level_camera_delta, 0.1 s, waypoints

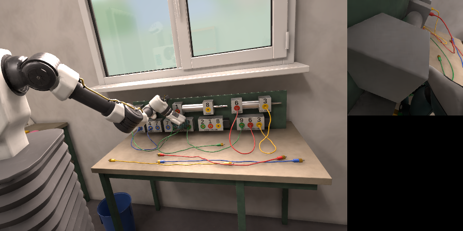R -17 437 1121, 2 95 32, 94 9 -34, 3, tips 15 34 107, 18 59 108, 6 45 63, -11 44 56, -23 42 50. Base. Camera 478, -4 29 96, 99 14 0

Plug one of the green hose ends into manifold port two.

R501501499500500500504t500497499i499504499m500499501r500500500l500500500 B500500501
